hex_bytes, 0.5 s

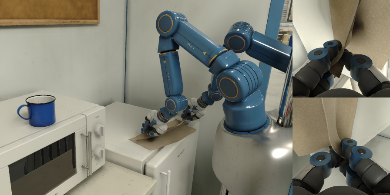R 242 512 1299, -48 77 42, -57 -64 52, 0, tips 0 -6 116, 17 8 119, -20 2 117. L 34 511 1093, -47 77 43, 57 64 -52, 0, tips 0 4 115, 18 -8 120, -18 -6 118. Camera 1426, 1 31 95, 100 -5 0

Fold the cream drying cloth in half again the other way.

7FB62C8346DA7F380FFFF8008008008008008008008008008029BC81F91A7FF7FEFF4800800800800800800800800800
